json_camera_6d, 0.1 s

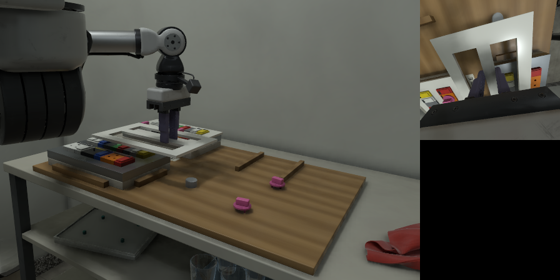R -100 -9 871, -4 96 27, -53 21 -82, 24. Base. Camera 339, 5 -96 -27
{"arm": {"position": [-0.100, -0.009, 0.871], "rotation": [0.849, 0.180, -0.497, -0.527, 0.209, -0.824], "gripper": 0.024}, "base": [0.000, 0.000, 0.000]}

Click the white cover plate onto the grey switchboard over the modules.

{"arm": {"position": [-0.159, -0.009, 0.863], "rotation": [0.849, 0.182, -0.496, -0.526, 0.206, -0.825], "gripper": 0.000}, "base": [0.000, 0.000, 0.000]}
